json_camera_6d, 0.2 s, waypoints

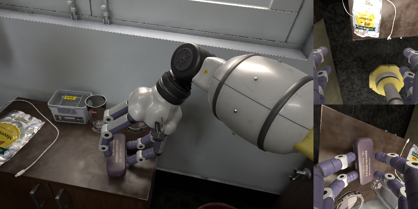R -109 130 675, -59 66 46, -80 -41 -43, 50, tips 29 -39 232, 29 36 231, -29 36 231, -29 -36 231. L -519 -31 459, -7 78 62, 97 20 -15, 202, tips 29 117 235, 29 -117 235, -29 -117 235, -29 117 235. Camera 575, 7 -78 -62
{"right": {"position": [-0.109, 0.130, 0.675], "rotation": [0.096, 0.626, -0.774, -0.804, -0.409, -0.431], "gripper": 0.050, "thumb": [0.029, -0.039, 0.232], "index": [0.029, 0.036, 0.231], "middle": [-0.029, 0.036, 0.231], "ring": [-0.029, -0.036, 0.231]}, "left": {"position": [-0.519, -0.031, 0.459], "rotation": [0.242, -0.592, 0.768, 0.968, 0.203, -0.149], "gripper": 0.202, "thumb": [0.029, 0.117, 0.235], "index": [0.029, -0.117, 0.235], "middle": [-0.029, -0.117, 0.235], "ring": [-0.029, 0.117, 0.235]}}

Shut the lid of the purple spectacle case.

{"right": {"position": [-0.107, 0.131, 0.676], "rotation": [0.097, 0.626, -0.774, -0.805, -0.408, -0.430], "gripper": 0.036, "thumb": [0.029, -0.031, 0.231], "index": [0.029, 0.027, 0.230], "middle": [-0.029, 0.027, 0.230], "ring": [-0.029, -0.026, 0.230]}, "left": {"position": [-0.519, -0.030, 0.460], "rotation": [0.242, -0.592, 0.769, 0.968, 0.203, -0.149], "gripper": 0.202, "thumb": [0.029, 0.117, 0.235], "index": [0.029, -0.117, 0.235], "middle": [-0.029, -0.117, 0.235], "ring": [-0.029, 0.117, 0.235]}}
